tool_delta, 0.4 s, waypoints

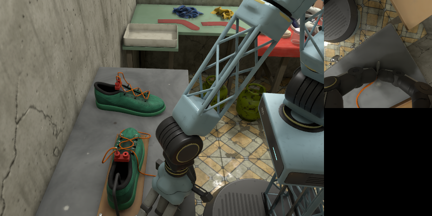R 42 698 382, 0 100 0, -66 0 -75, 1, tips 0 -14 158, 30 124 157, 0 9 160, -30 125 157. Camera 701, 1 65 76, 100 -1 0

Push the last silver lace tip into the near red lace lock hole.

R499499499500500500499t500502499i500499500m500496498r500499501
